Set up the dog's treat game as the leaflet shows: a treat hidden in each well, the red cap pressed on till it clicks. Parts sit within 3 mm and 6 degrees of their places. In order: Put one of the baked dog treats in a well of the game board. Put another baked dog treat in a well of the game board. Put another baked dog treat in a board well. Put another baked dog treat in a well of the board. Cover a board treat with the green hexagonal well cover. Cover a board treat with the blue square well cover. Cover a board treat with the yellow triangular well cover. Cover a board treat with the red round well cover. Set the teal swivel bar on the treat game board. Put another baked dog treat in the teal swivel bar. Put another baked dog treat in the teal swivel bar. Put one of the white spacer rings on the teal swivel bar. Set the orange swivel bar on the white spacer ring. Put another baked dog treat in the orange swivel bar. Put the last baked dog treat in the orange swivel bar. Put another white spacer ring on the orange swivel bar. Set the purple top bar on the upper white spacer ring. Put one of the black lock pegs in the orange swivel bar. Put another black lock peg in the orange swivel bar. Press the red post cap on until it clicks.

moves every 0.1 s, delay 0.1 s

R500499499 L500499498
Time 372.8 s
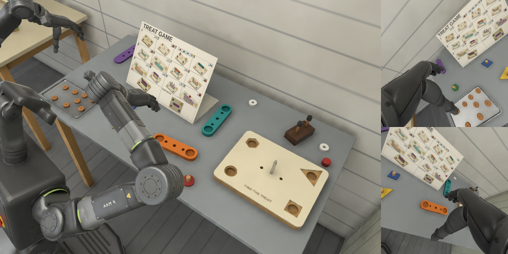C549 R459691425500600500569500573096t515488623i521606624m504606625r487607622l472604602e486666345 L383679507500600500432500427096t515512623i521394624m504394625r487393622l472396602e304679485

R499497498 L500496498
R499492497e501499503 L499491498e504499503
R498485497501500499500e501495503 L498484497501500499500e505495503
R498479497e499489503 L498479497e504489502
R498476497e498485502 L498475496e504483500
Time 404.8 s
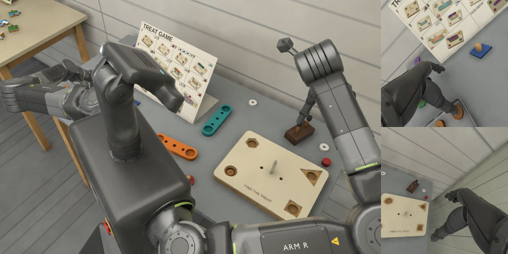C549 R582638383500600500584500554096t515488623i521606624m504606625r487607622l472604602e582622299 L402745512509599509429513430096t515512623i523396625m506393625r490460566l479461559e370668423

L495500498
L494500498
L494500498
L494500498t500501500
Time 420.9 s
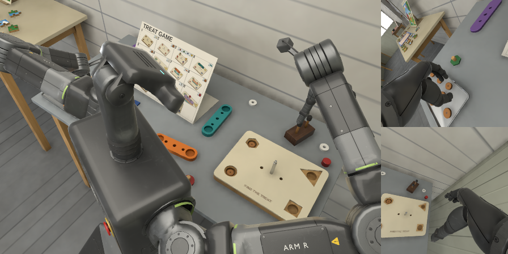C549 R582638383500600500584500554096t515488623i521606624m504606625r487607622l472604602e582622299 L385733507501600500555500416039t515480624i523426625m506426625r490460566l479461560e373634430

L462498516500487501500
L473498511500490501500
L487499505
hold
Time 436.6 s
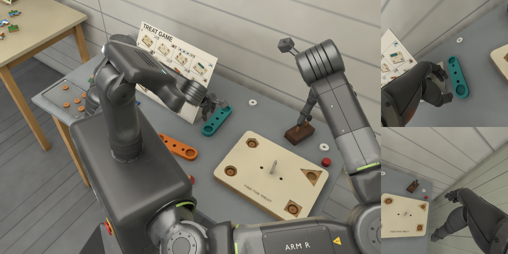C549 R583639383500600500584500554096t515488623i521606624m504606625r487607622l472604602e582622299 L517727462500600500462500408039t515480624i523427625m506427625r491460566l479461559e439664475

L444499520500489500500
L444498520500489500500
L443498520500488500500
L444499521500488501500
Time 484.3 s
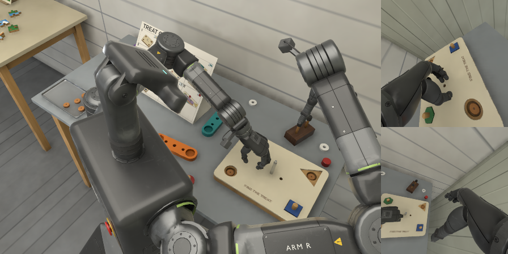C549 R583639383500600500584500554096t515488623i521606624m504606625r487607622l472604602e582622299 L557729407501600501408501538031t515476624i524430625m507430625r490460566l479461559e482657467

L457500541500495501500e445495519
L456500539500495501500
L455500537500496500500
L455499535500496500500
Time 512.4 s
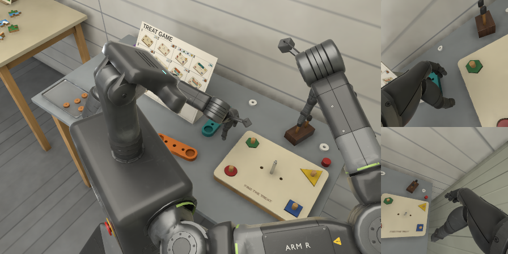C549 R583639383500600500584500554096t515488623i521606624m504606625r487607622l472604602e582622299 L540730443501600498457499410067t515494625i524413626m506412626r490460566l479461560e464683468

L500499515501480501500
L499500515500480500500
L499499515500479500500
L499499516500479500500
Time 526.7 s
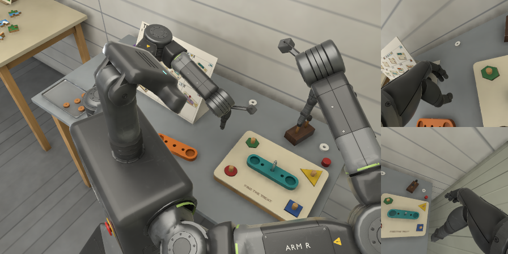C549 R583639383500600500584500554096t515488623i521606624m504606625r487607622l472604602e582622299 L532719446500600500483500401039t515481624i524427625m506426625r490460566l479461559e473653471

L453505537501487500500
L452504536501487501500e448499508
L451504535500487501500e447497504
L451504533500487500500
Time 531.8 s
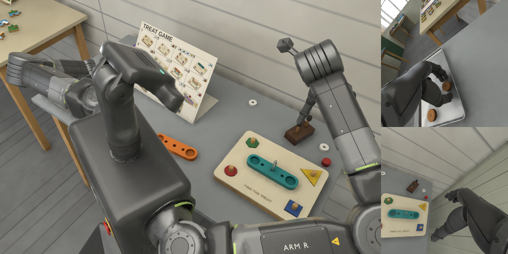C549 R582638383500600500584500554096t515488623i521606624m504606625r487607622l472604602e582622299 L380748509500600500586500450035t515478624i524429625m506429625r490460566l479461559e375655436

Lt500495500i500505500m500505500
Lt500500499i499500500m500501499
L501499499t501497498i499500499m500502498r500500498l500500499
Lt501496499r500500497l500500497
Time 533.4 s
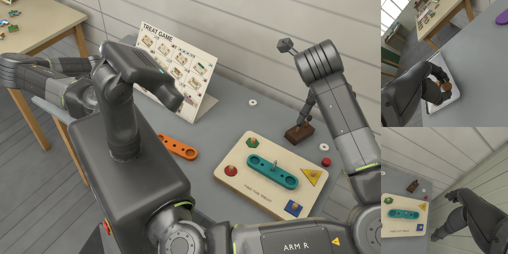C549 R582638383500600500584500554096t515488623i521606624m504606625r487607622l472604602e582622299 L394738503500600500579500439022t515473624i524437626m506436626r490459561l478460555e372652432

L559495478499516500500e506502511
L559496478499516500500e509504515
L558496478500516500500
L558495478500516500500
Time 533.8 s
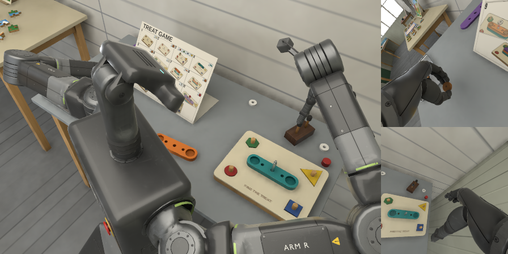C549 R582638383500600500584500554096t515488623i521606624m504606625r487607622l472604602e582622299 L417736495500600500563500423022t515473624i524437626m506436626r490459561l478460555e374652436

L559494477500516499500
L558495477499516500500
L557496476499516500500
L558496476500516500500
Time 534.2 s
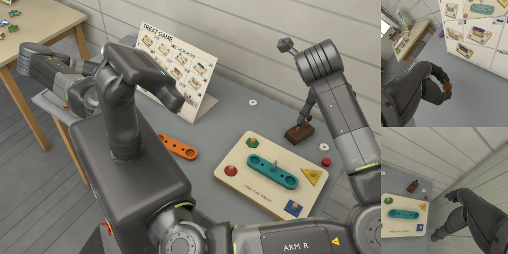C549 R582638383500600500584500554096t515488623i521606624m504606625r487607622l472604602e582622299 L440734486500600500545500411022t515473624i524437626m506436626r490459561l478460555e382653447

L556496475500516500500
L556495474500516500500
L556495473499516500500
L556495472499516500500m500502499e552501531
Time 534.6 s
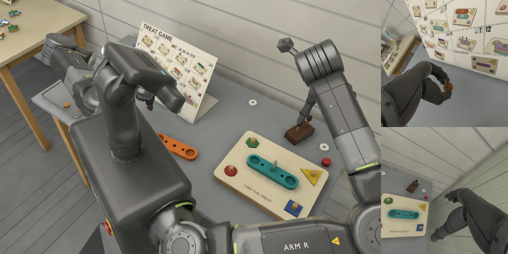C549 R582639383500600500584500554096t515488623i521606624m504606625r487607622l472604602e582622299 L463733477500600500524501403017t515470623i523438625m506438625r490459561l478460555e397654461

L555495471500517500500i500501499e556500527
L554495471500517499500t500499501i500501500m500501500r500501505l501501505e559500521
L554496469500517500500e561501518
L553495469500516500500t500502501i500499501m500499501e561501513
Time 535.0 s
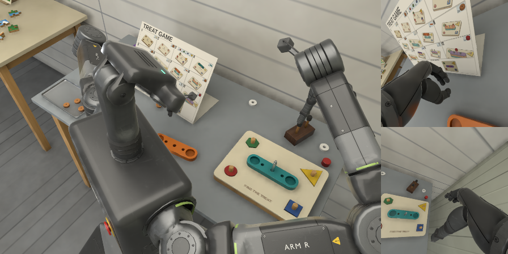C549 R583639383500600500584500554096t515488623i521606624m504606625r487607622l472604602e582622299 L485732466500600500501500400013t515468623i523440625m506439624r491459562l478460556e419654472

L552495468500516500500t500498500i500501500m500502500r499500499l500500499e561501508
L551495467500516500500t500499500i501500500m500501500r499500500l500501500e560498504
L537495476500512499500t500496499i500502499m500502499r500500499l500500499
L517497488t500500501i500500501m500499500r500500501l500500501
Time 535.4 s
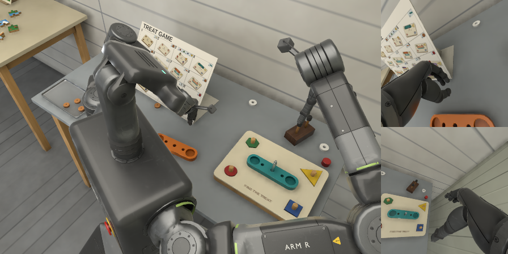C549 R583639383500600500584500554096t515488623i521606624m504606625r487607622l472604602e582622299 L507730454499600500478500402012t515467624i524440625m506440625r490460565l479461559e445655476

Li500499500
Lt500501501
Lt500503500i500497500m500497501
L494500505500496500500t500508499i500492500m500492500
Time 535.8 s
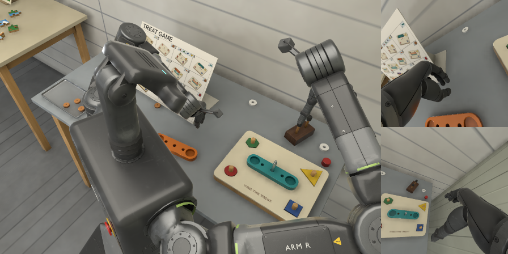C549 R583639383500600500584500554096t515488623i521606624m504606625r487607622l472604602e582622299 L511730451500600500473500404012t515467625i524440625m506440625r490460566l479461560e449654476

L488500511500492500500t500513499i500487500m500487500
L480501518500487500500t500511500
L474501523500484500500
L471501526500482500500
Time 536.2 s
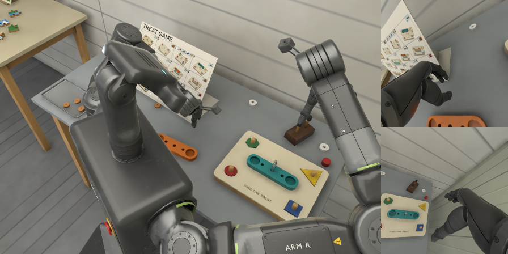C549 R583639383500600500584500554096t515488623i521606624m504606625r487607622l472604602e582622299 L507730455500600500483500401035t515478624i524428625m506428625r490460566l479461560e444655476

L470501527500482500500
L469502527500481500500e470496497
L470502527500481500500
L471502527501481500500
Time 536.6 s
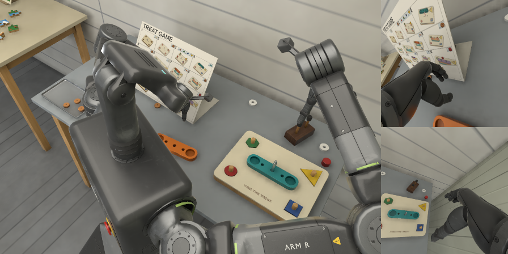C549 R583639383500600500584500554096t515488623i521606624m504606625r487607622l472604602e582622299 L495731466500600500508500400039t515480624i524426625m506426625r490460566l479461560e432655475

L470502527501482501500
L470502527500481501500
L470501527500481500500
L471501526500481500500
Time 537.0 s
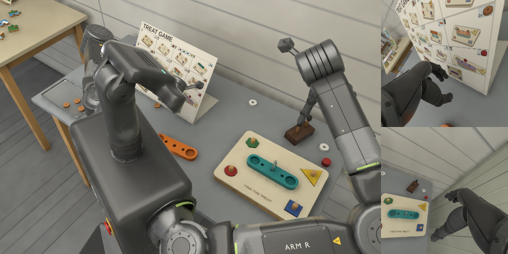C549 R583639383500600500584500554096t515488623i521606624m504606625r487607622l472604602e582622299 L483732477500600500534500406039t515480624i524426625m506426625r490460566l479461560e421654473

L470502526500481500500
L472502525500483500500
L475501523501484500500
L481500518501487500500
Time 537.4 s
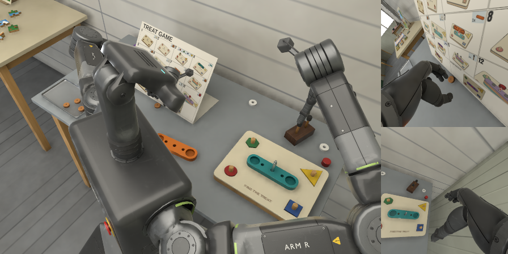C549 R582639383500600500584500554096t515488623i521606624m504606625r487607622l472604602e582622299 L471734488501600499557499418039t515480624i524426625m506426625r490460566l479461560e413654470

L486500513501491500500
L493499507500495500500
L497499502
hold
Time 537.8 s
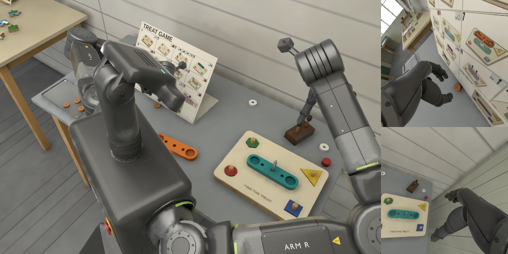C549 R583639383500600500584500554096t515488623i521606624m504606625r487607622l472604602e582622299 L464734494501600500568499427039t515480624i524426625m506426625r490460566l479461560e410654468

hold
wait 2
L500499498
hold
L499499499
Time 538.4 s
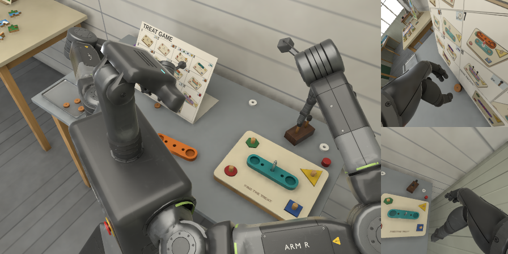C549 R583639383500600500584500554096t515488623i521606624m504606625r487607622l472604602e582622299 L464734494501600500568499427039t515480624i524426625m506426625r490460566l479461560e410654468

hold
hold
hold
L502509500
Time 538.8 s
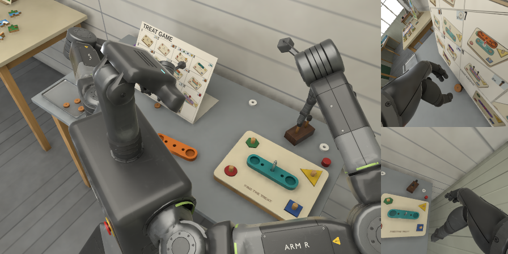C549 R583639383500600500584500554096t515488623i521606624m504606625r487607622l472604602e582622299 L464734494501600500568499427039t515480624i524426625m506426625r490460566l479461560e410654468

L503520501500499501500
L503529502
L503530502500499500500
L502523500e514504505
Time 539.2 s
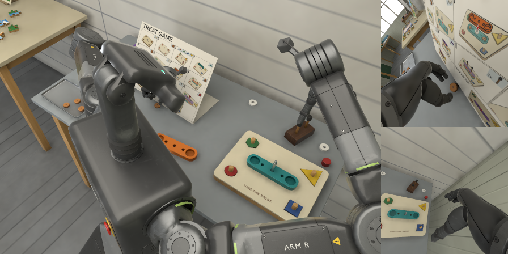C549 R583639383500600500584500554096t515488623i521606624m504606625r487607622l472604602e582622299 L465743495500600500569500427039t515480624i524426625m506426625r490460566l479461560e414655470

L501515499e511500504
L500508499e506500502
L500506499
L500503499
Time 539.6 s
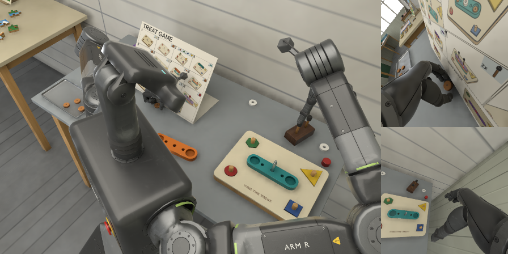C549 R583639383500600500584500554096t515488623i521606624m504606625r487607622l472604602e582622299 L465749495500600500569500428039t515480624i524426625m506426625r490460566l479461560e418656472

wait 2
L500499499
L500498499t501496500i500502500m500502500
L500497499t500491500i500508500m500508500
Lt500487500i500511500m500511500
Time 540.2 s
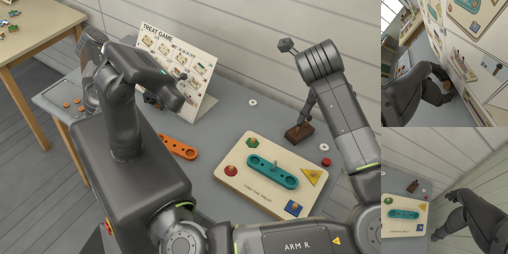C549 R583639383500600500584500554096t515488623i521606624m504606625r487607622l472604602e582622299 L465750495500600500569500428038t515480624i524426625m506427625r490460566l479461560e419657472

L500498499t500490500i500511500m500511500
Lt501497499i500501500m500501500l500500499
Lt501497498r500499498l500500498
Li499499499m500498499r500500497l501500497
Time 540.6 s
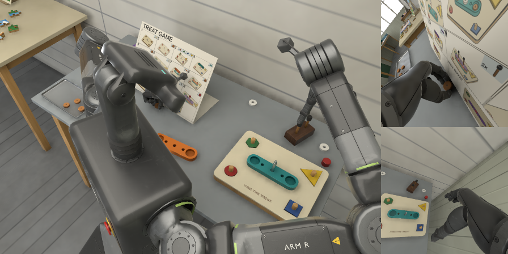C549 R583639383500600500584500554096t515488623i521606624m504606625r487607622l472604602e582622299 L465749495500600500569500428022t515472625i524434626m506436626r490460566l479461559e418656472

Lt500494499i499504499m500503499
Lt500495500i499505499m500504499r500500497l500499498
Ll500499498
Lr500499498
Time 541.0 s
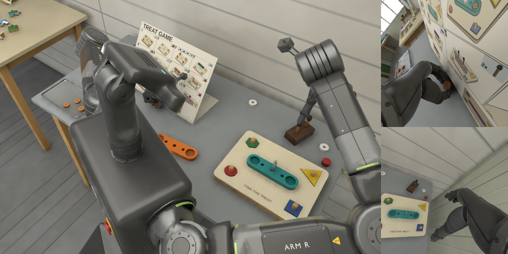C549 R583639383500600500584500554096t515488623i521606624m504606625r487607622l472604602e582622299 L465749495500600500569500428022t515471624i524433625m506435625r490460563l479461556e418656472

hold
L500494499
L500487499
L506479494500502500500
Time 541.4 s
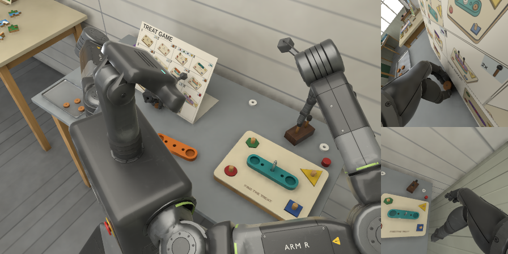C549 R583639383500600500584500554096t515488623i521606624m504606625r487607622l472604602e582622299 L465749495500600500569500428021t515471625i524434625m506436625r490459561l479460555e418656472

L517474485500507500500
L529475475500512500500
L538481467500516500500
L543487463500517500500
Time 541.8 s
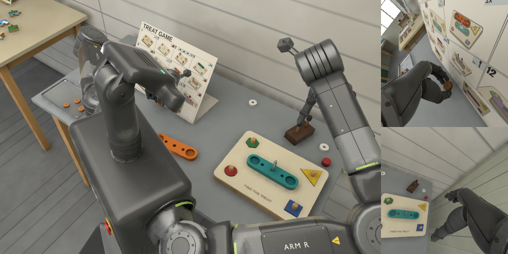C549 R582639383500600500584500554096t515488623i521606624m504606625r487607622l472604602e582622299 L471740490500600500563499422021t515471625i524434625m506436625r490459561l479460555e418655472

L545491462500518500500e540499509
L546492462500518500500
L545492462500518500500
L545493461500519500500
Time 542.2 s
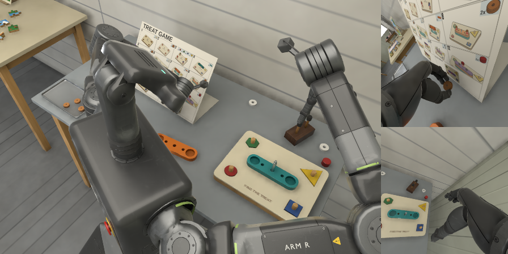C549 R583639383500600500584500554096t515488623i521606624m504606625r487607622l472604602e582622299 L489736476500600500542500409021t515471625i524434625m506436625r490459561l479460555e432655475

L544493462500519500500e549500500
L544492461500518500500
L545491461500518500500
L545492461500518500500
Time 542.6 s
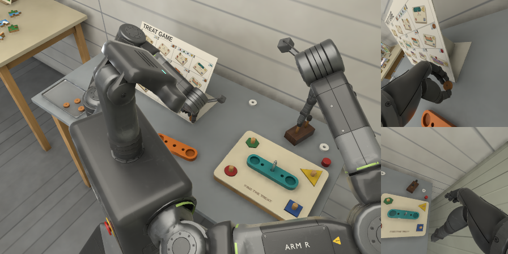C549 R583639383500600500584500554096t515488623i521606624m504606625r487607622l472604602e582622299 L507733461500600500517500401021t515471625i524434625m506436625r490459561l479460555e452655476

L544493462500518499500e547498489
L544493462500519499500e546497486
L545492462500519500500e545495484
L545491462500519500500e542497482
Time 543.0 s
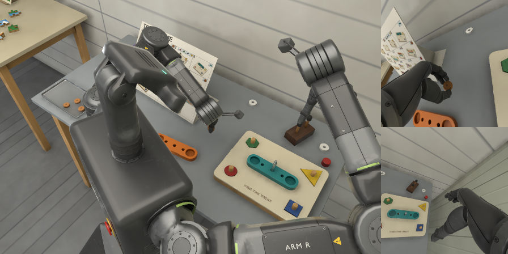C549 R583639383500600500584500554096t515488623i521606624m504606625r487607622l472604602e582622299 L526731446500600500492500400021t515471625i524434625m506436625r490459561l479460555e471655472

L544491462500518499500e539498480
L544492462499518499500e537498478
L544494462499518500500e536496477
L543496463500518500500e533496477
